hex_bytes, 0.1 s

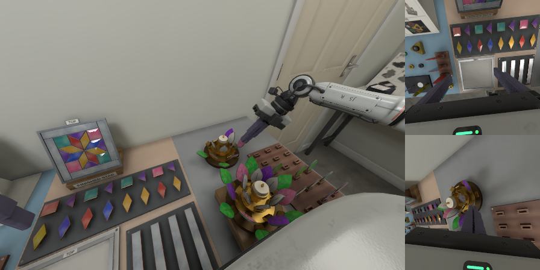R 178 386 415, -50 87 1, 87 50 -4, 2. L -366 259 47, 0 100 0, 90 0 45, 128. Base. Camera 478, 0 66 75, 100 0 0

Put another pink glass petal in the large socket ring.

80680D81880F8057EDFF9800800800800800800000800800800
